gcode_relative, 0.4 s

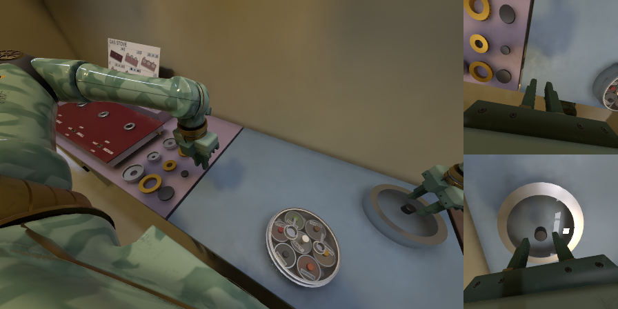R 602 -348 94, -1 0 -100, -97 -26 1, 46. L 347 272 181, 0 -1 -100, 2 -100 1, 18. Base. Camera 129 40 550, 59 34 -73, 50 -87 0

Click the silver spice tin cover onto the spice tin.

T2 G91 G1 X-3.9 Y95.2 Z-0.2 A0.3 B0.3 C0.0 S17.8
